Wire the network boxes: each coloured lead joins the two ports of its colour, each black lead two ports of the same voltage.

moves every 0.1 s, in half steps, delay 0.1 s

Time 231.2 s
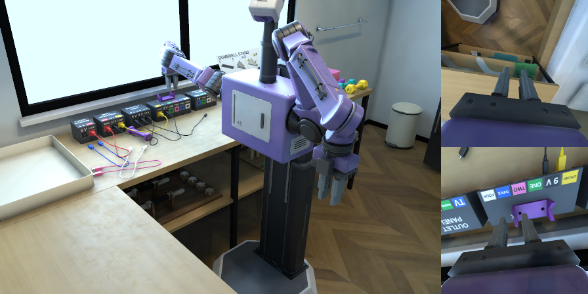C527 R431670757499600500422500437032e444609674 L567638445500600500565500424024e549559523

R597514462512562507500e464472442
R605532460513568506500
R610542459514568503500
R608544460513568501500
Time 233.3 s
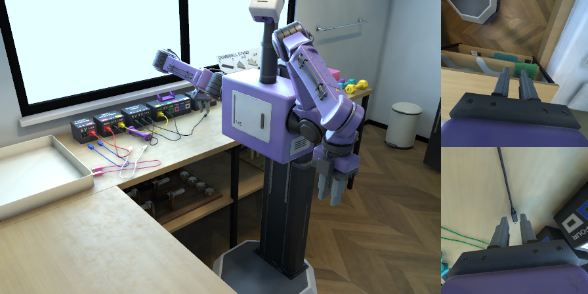C527 R476699742506598520404500529026e437608663 L567638445500600500565500424024e549559524

R502524499
hold
hold
R500500500
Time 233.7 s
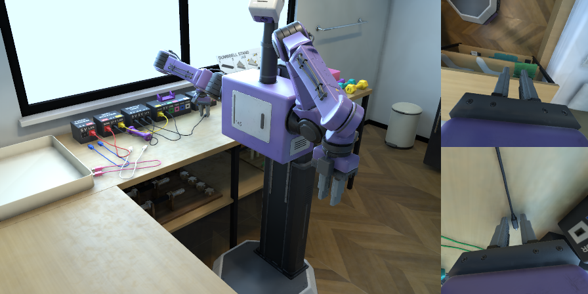C527 R476703742506598520404500529026e437610665 L567638445500600500565500424024e549559524

R500500500500502500474
hold
R500498500500500500500
hold
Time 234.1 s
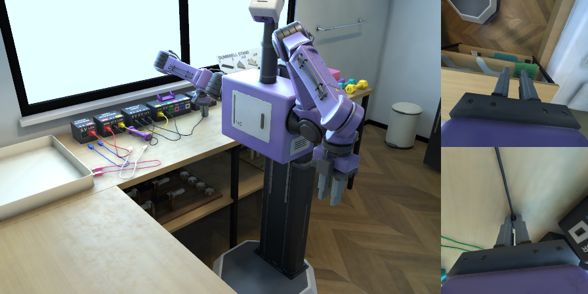C527 R476703742506598520405500530011e437610665 L567638445500600500565500424024e549559524

hold
R500500500
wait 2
R500484500
R500464500
R500428500
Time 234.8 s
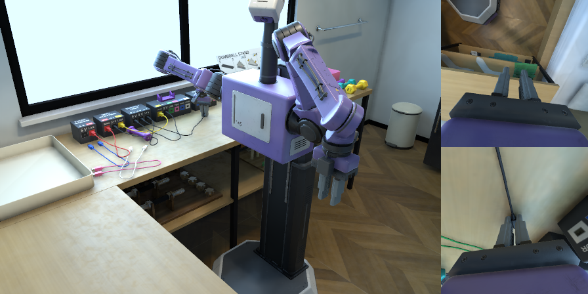C527 R476703742506598520404500529011e437610665 L567638445500600500565500424024e549559524

R500400500
R500378500
R502370499
R502368499e494472473
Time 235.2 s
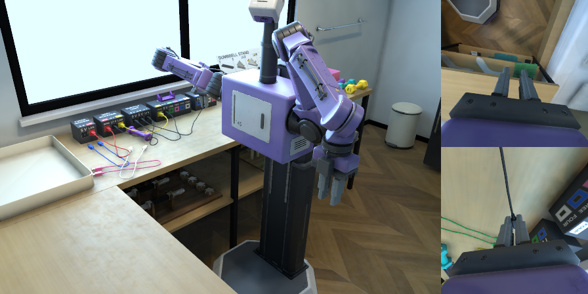C527 R476687742506598520404500529011e436605661 L567638445500600500565500424024e549559524

R500368500e497474478
R498368501e501474483
R497370499e505470485
R489372490500496500500e506466480
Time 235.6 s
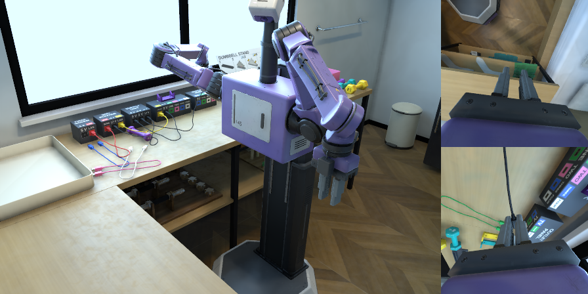C527 R475664742506598520404500529011e435600656 L567638445500600500565500424024e549559524

R475380480500492500500e502464467
R449400462500484500500e495466446
R424424447500476500500e488470427
R406458433499470498500e481482409
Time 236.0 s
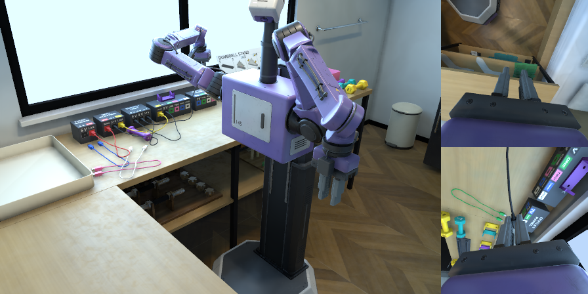C527 R472642739505598521403500525011e436594650 L567638446500600500565500424024e549559524

R397484427500466500500e480492401
R393506424500466500500e482502399
R392514423500466500500e486506399
R392516423500466500500e493508402
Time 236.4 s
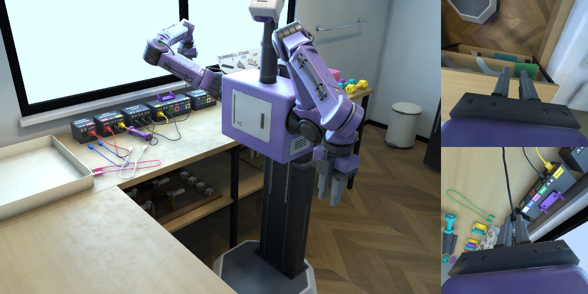C527 R455637726501598522400500506011e433592633 L567638445500600500565500424024e549559524

R391516421500464500500e499510407
R392516420498464501500e504510411
R391516421498464501500e508510418
R391516421498466501500e511510426
